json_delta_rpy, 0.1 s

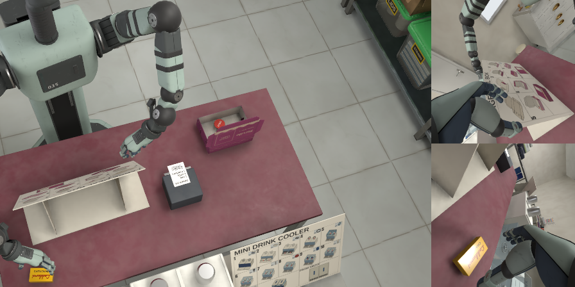R 559 -320 94, 27 -14 -95, 47 88 1, 81, tips 13 -11 103, 18 89 104, 3 89 105, -11 90 102. L 405 110 277, 0 0 -100, 1 100 0, 51, tips 13 -7 105, 20 -71 106, 5 -71 105, -8 -34 55. Base. Camera 1094 -181 1876, -33 30 -90, 50 86 11

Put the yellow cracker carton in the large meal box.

{"left": {"grip": 0.64}}
